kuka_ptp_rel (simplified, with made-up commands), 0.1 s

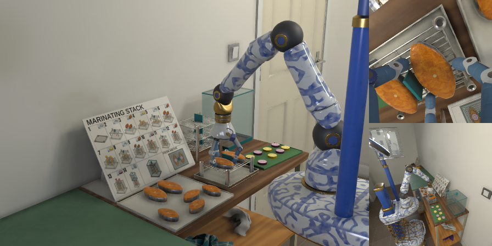R joints -31 21 -26 120 14 42 -34, 441 58 76, 0 1 -100, 87 50 0, 73, tips 0 -44 146, 39 22 147, -38 22 146. Torso joints 502. Base. Camera -463 1278 704, 63 -71 -30, -75 -66 -1

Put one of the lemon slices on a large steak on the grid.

PTP_REL {A1 -0.40, A2 -1.19, A3 -0.36, A4 -0.71, A5 -0.99, A6 1.76, A7 0.88}
GRIP(73.1)
